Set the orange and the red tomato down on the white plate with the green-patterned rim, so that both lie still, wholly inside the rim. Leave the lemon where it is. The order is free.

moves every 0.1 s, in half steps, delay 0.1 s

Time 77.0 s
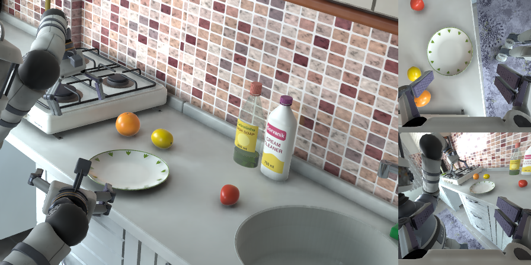C525 R455661516488523597596529505120e423674411 L440673636533592482421517442120e426628579

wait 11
Le483488497
Le470480496
L508502500499498499500
L532508495497492497500
L561516490494486494500
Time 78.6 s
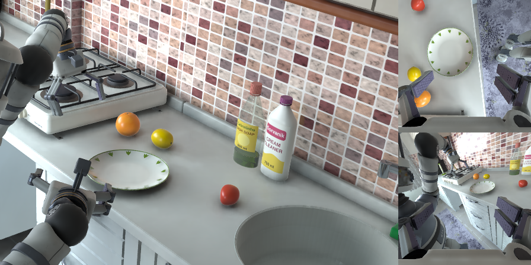C525 R455661516488523597596529505120e423674411 L443674635535592481422517440120e423626579

L588524482491482492500
L603530481489476489500
L610532479486474486500
L610532479487472485500
L609530478487472485500
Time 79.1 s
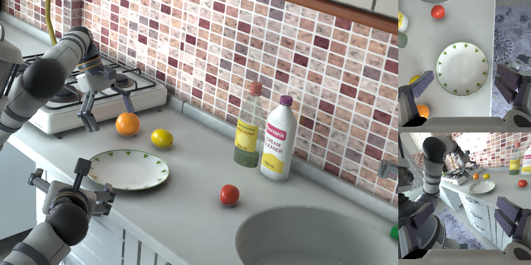C525 R455661516488523596596529505120e423674411 L465680631545587480435516425120e429632576

L610530476486470483500e518522481
L610532476484470482500e504508487
L609532475484468482475e496498490
L604530474484466482500e496498493
L600526472484466482500e497500492
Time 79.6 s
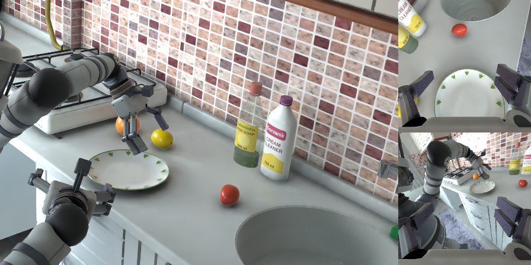C525 R455661516488523597596529505120e423674411 L493689625560578483460512409120e433636573

L592530472484466485500e501504493
L585528474486466483500e504506493
L579524474484466482500e504506493
L573526471484466482500e504506493
L568524471483468483500e504506496
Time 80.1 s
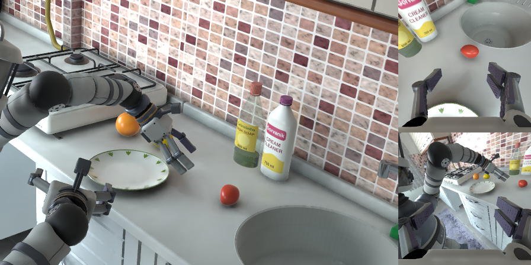C525 R455661516488523597596529505120e423674411 L516696618574567493489501401095e433637571

L561522473483468483500e504506496
L555522473484466485500e506508494
L548520474486468483500e504508493
L539516474487470485500e504508493
L525514480489478489500e503506494
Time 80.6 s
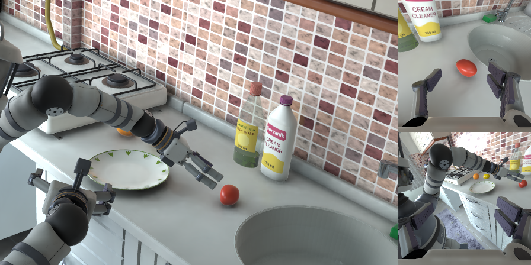C525 R455661516488523597595529505120e423674411 L530702611583556507517487402095e435639570

L511504489494488494500e501502496
Le501502499
L500500500
L501502501500500500500
L507504501e506502508
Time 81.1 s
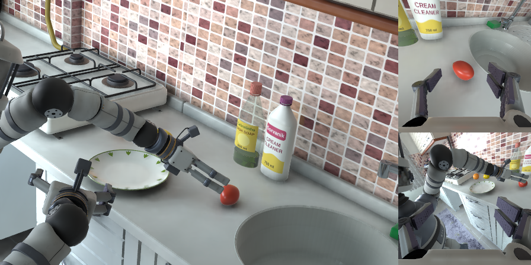C525 R455661516488523596595529505120e423674411 L533703609584553511524482405095e435640569

L521524504e514508525
L537540508e529520545
L544550510e533530546
L542542508499500499461e530532541
L534536505e526532528
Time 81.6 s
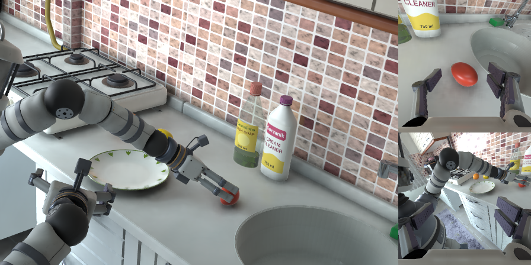C525 R455661516488523597596529505120e423674411 L540711610584553511524482405095e440643577

L523524503501500499500e520526514
L510510501e509512503
Le501504496
L500500500
hold
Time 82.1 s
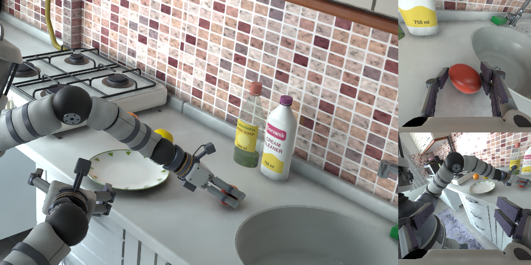C525 R455661516488523597595529505120e423674411 L544715611584553512524482405061e444648581

hold
hold
L501502501500500500495
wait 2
L497484503500500503500
L490466507497500506500
L479446521496502507500
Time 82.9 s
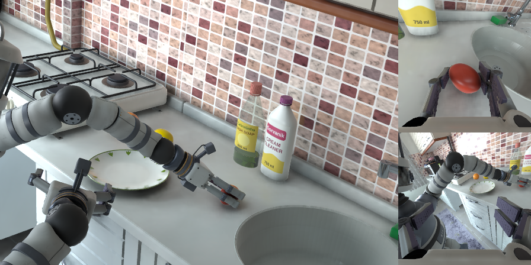C525 R455661516488523597595529505120e423674411 L544713611584554511524483405059e442645584

L466442540496502510500
L458450563497500509500
L453460580496498507500
L443482584494496509500
L436490585496496507500
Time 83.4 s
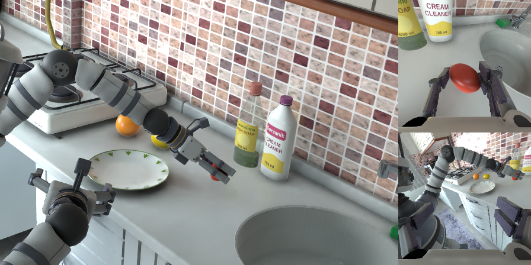C525 R455661516488523597596529505120e423674411 L535703623579560511527482405059e430637614

L424498571496494507500
L416500554497492506500
L427502529499492504500
L443514501499496507500e452510546
L456506496501496504500e444558594
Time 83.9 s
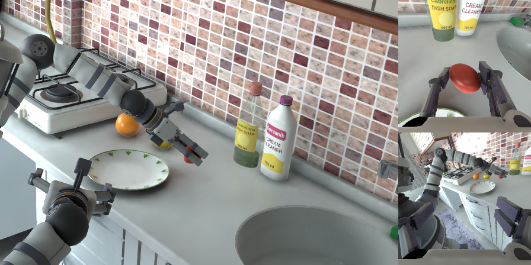C525 R455661516488523597596529505120e423674411 L516702639576564513532481407059e411635632

L460494503501496499500e444566591
L459492502500496497500e450560568
L440500486500494497500e445572567
L418506478501490496500e438590568
L411510480504490493500e440594559
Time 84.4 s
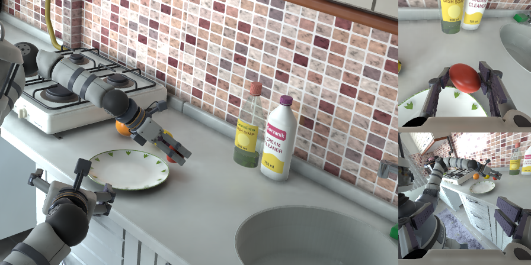C525 R455661516488523597595529505120e423674411 L503702637575564518537482409059e396654652

L419520482504490493500e454586541
L443528489504490493500e472568526
L466530497504492493500e486550514
L483524500504494496500e494528509
Le499512504
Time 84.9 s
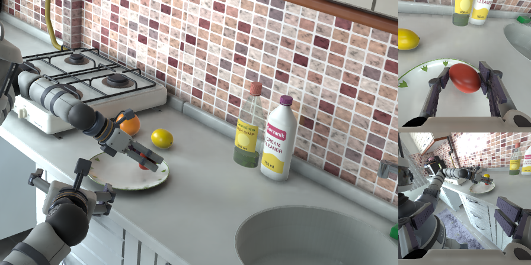C525 R455661516488523597595529505120e423674411 L487707634577558526543483411059e388669659

hold
hold
L500512500
L499522499
L499524499e501516504
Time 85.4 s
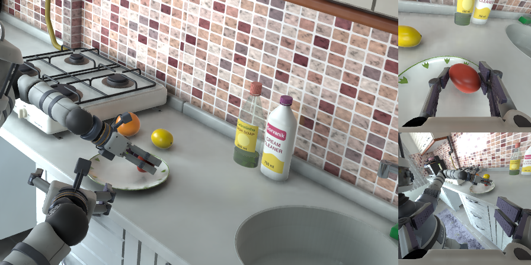C525 R455661516488523597596529505120e423674411 L487710634577557527544483412059e389671659

L499516499e501520504
L500510500e500510503
hold
hold
hold
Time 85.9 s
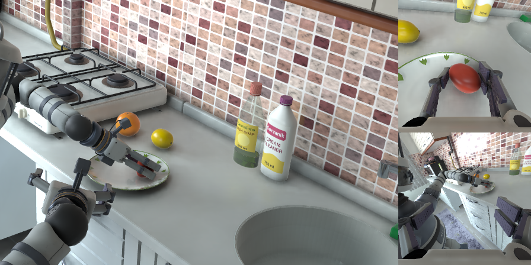C525 R455661516488523597596529505120e423674411 L487712634578557527543483412059e389673660

L500500500500500500500
hold
hold
hold
L500500500500500500533
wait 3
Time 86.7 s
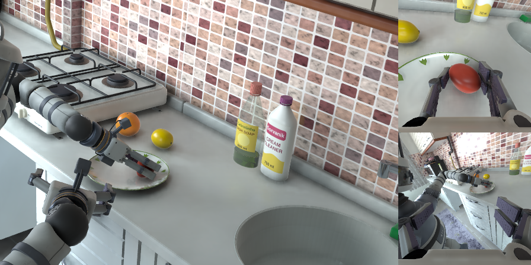C525 R455661516488523597596529505120e423674411 L487712634578556527543483411059e389673660

hold
hold
hold
hold
L489480497499500501500
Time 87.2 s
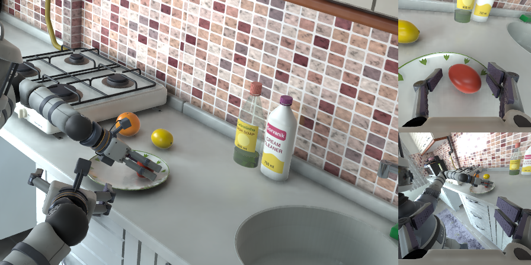C525 R455661516488523597596529505120e423674411 L487712634578556527543483411092e389673660

L476458496e480516506
L459432505499498501500e468528507
L451422522500496503503e459530507
L450428554504494504500e455532506
L453446582507490504500
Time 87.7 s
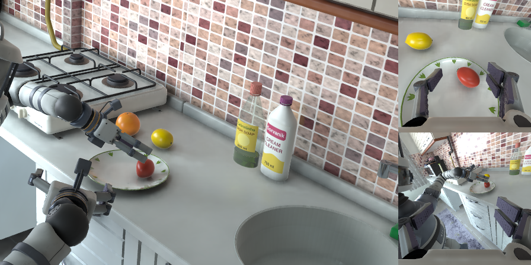C525 R455661516488523597595529505120e423674411 L477697638576558529545484412092e380679661

L460470604509486506500
L466488609507486507500
Re499500501 L470500613507486507500e462530496
L470508613506486506500e465524496
L468516615507486507500e466518495
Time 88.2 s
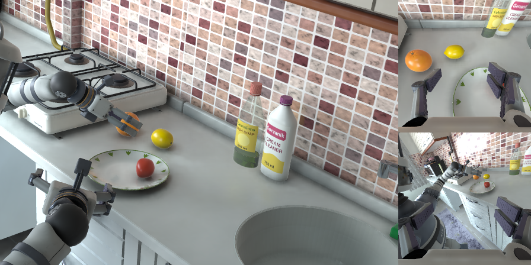C525 R455661516488523597596529505120e423674411 L468693665570560540555491417095e370688660

L468524615507486507500e473522493
L471522609507486507500e480518495
L471526601506486506500
L477522584506488506500
L482520561504492504500
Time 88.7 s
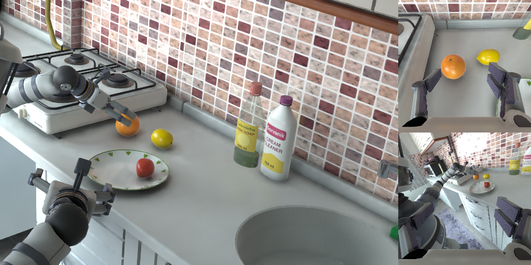C525 R455661516488523597596529505120e423674411 L461699691561562549564498423095e365693659

L490512533
L496504513
hold
L500500500500498500500
L500500500
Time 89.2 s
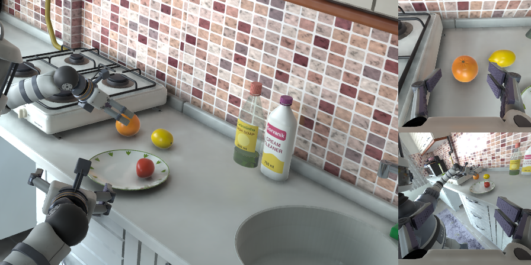C525 R455661516488523597596529505120e423674411 L460701696560562551565500424095e364693659

hold
L503502503
L513520510
L526540520
L531554525
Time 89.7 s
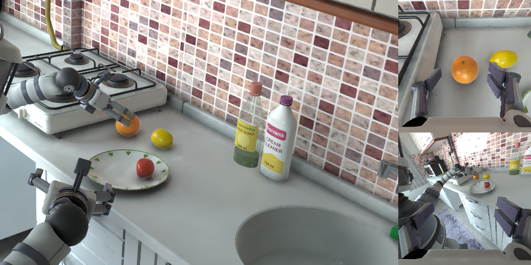C525 R455661516488523597596529505120e423674411 L461703697559562551566500424095e365693659

L531554528501500499474
L526544522
L519532518
L509516508500500500500
L503506503
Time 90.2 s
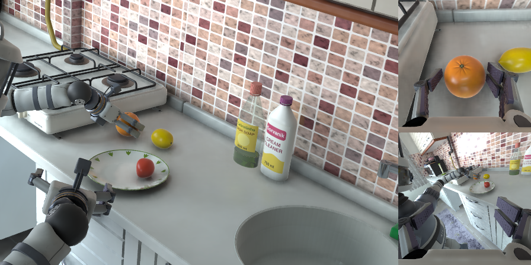C525 R455661516488523597596529505120e423674411 L468714703560561552566500424072e369690660

L500502500
hold
L500502500500500500497
hold
L500500500
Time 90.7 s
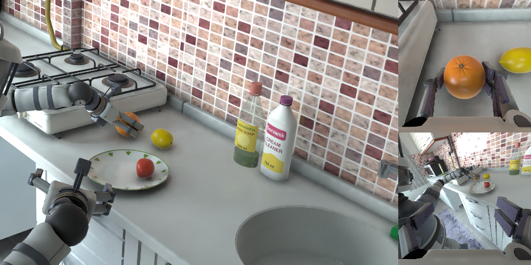C525 R455661516488523597596529505120e423674411 L468714703560561552566500424071e369690660

L500484497
L500466489
L500448469500504500500
L500440446500510500500
L498450422499516501500
L498466405499522501500
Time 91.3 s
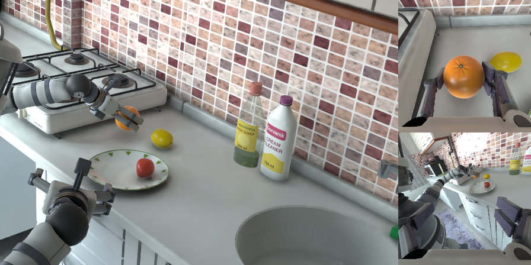C525 R455661516488523596596529505120e424674411 L468706697561562550563500423071e369690660

L498484394499526504500
L498492391497526503500
L498498391497526503500
L498500391497528503500
L499504390497528503500
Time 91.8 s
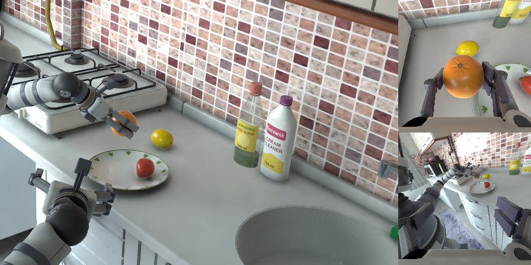C525 R455661516488523596595529505120e424674411 L467701668569564534544500410071e366692659

L499506393497528503500
L498514402499526501500
L496520418499522501500
L498528442499518501500
L501528462499514501500
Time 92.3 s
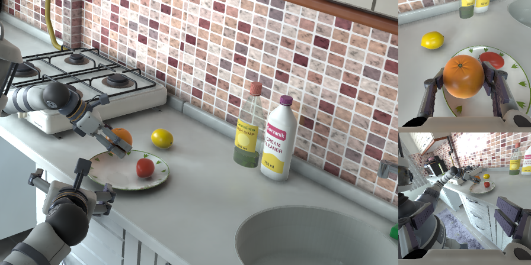C525 R455661516488523596596529505120e424674411 L466704646574565520526500403070e367692659

L501520482
hold
L499500499
L499498499499500501500
hold
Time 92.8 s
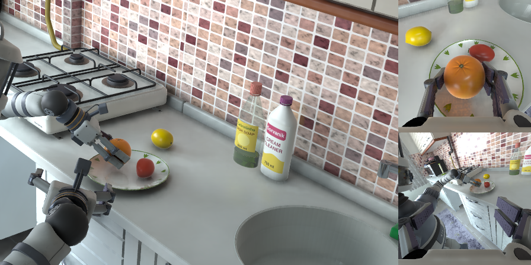C525 R455661516488523597596529505120e423674411 L466708641574565515520500402070e366692659

hold
L500512500
L500522500
L500524500
L499516501
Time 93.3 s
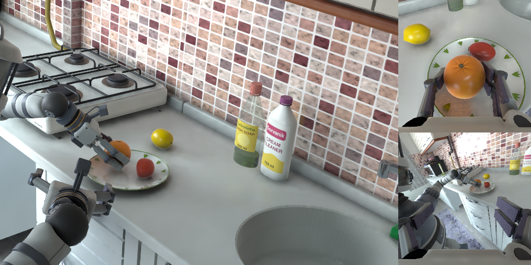C525 R455661516488523597596529505120e423674411 L467710641574566515520500402070e365693659

L500510500
hold
hold
hold
L500500500
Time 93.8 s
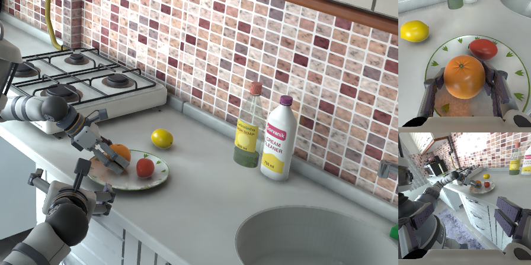C525 R455661516488523597595529505120e423674411 L466712641574566515520500402071e365693659

hold
hold
hold
L500500500
hold
hold
hold
L500500500500500500535
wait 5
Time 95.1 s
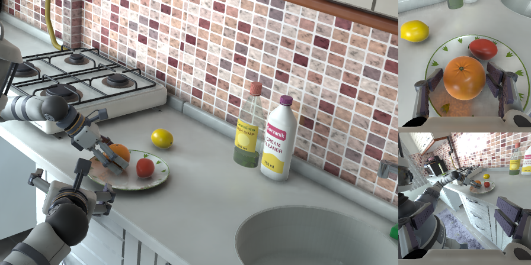C525 R455661516488523597596529505120e424674411 L466712641574566515520500402102e365693659

L497496500
L489482497
L477462495
L462438493
L452422492500498500500
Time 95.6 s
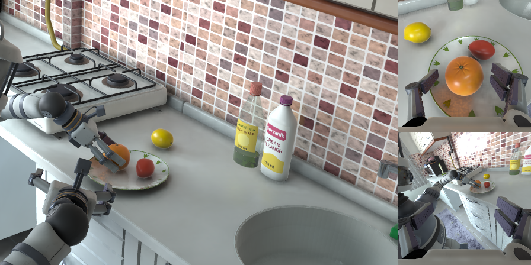C525 R455661516488523597596529505120e424674411 L463706640574566515520500402106e364694658

L445414491500492500500e501484504
L443416489500488500500e509468506
L441420489500484503500e514462508
L441424489500484503500e521464507
Re496494501 L450436491500486500500e520466505
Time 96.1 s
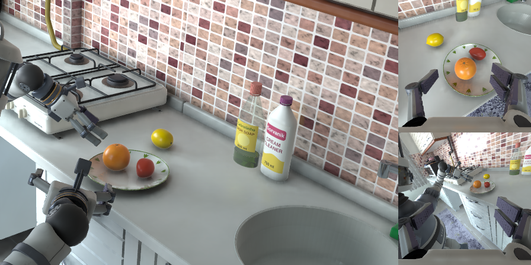C525 R455661516488523597596529505120e423673411 L448685637573565521528500404106e366688659

L463456492500490500500
L479478496
hold
hold
hold
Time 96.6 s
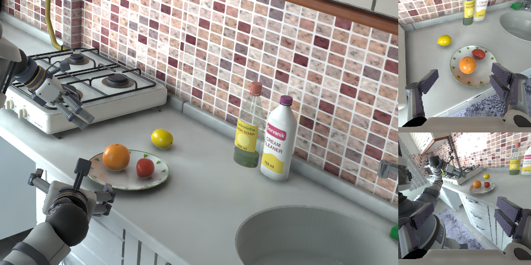C525 R455661516488523597596529505120e423673411 L442677636572565525533500406106e368685660

hold
hold
hold
hold
hold
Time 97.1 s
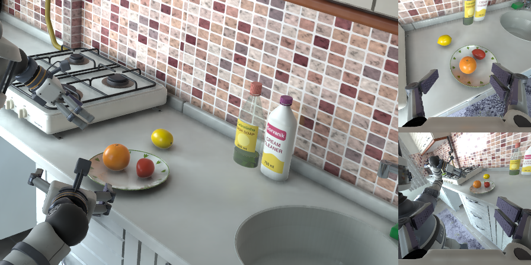C525 R455661516488523597596529505120e423673411 L442677636571565525534500406106e368685660

hold
hold
hold
hold
hold
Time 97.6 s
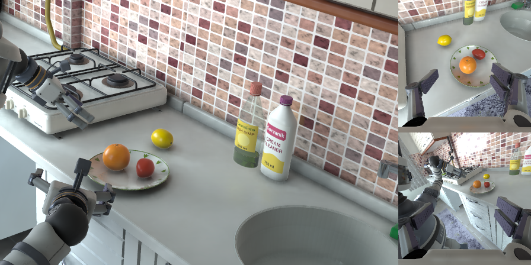C525 R455661516488523597596529505120e423673411 L442677636571565525534500406106e368685660

done
